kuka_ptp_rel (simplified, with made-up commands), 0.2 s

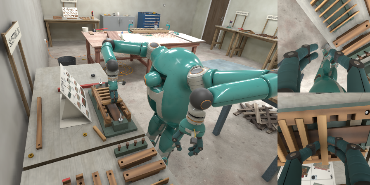R joints 90 52 -78 117 90 -81 -5, 379 -87 118, 0 4 -100, 3 100 4, 13, tips 0 -16 145, 12 15 147, -12 15 146. L joints 77 126 -73 126 -70 79 -23, 259 469 213, 0 0 -100, 76 -65 0, 25, tips 0 22 146, 12 -21 147, -12 -21 146. Torso joints 482. Base. Camera 653 785 721, -40 -76 -51, -90 42 8

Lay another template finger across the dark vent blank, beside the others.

R: PTP_REL {A1 -0.30, A2 0.38, A3 -0.03, A4 -0.46, A5 0.55, A6 -0.21, A7 -1.51}
R: GRIP(0.0)
L: GRIP(25.3)
